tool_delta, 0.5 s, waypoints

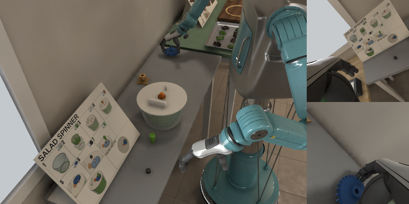R 48 966 1545, 0 100 0, -95 0 31, 75, tips 15 2 125, 24 91 126, 6 93 125. L 104 720 521, 0 100 0, 100 0 -6, 96, tips 15 12 123, 23 -105 124, 6 -106 125. Base. Camera 1006, -4 66 75, 100 6 0

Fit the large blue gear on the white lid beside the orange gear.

R594478467500500509485t500516500i500494500m500490499 L550446563500500500470t500485501i500524501m500522500 B500500500
